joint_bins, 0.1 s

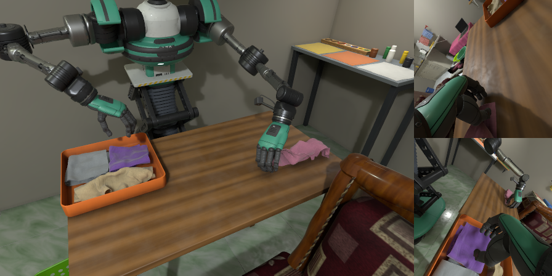R joints 84 84 -80 113 118 -64 -61, 424 -276 112, 0 -1 -100, 17 99 -1, 40, tips 15 19 124, 21 74 125, 4 74 125, -13 75 122, -27 77 110. L joints 69 21 -50 53 75 -64 -58, 677 128 17, 14 8 -99, -34 94 3, 27, tips 15 -26 124, 21 -68 125, 4 -68 125, -13 -69 122, -28 -70 109. Torso joints 198. Base. Camera 1140 -333 541, -73 38 -56, 46 89 1

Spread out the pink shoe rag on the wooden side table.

128 128 128 128 128 128 128 106 128 128 128 128 128 128 128 128 128 128 128 128 128 128 128 128 128 128 128 128 128 128 62 128 126 128 128 129 128 128 128 128 128 129 128 128 129 128 128 128 128 128
